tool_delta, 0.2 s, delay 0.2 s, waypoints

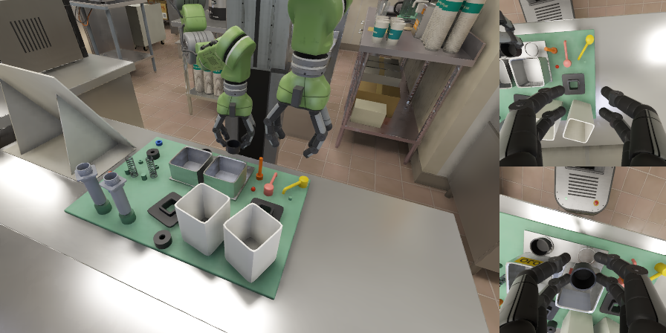R -29 419 619, -1 100 -1, 100 1 -10, 34, tips 18 -25 147, 18 25 147, -18 27 147, -18 -26 147. L 106 300 442, 0 100 0, 89 0 -45, 53, tips 18 35 147, 18 -35 146, -18 -35 146, -18 35 146. Base. Camera 1353, 3 64 77, 100 -4 0

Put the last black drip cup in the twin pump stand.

R505510556499500501501t500500500i500500500m500490498r500509498 L500500500500500500499t500500500i500499501m500499501r500501501 B500500500
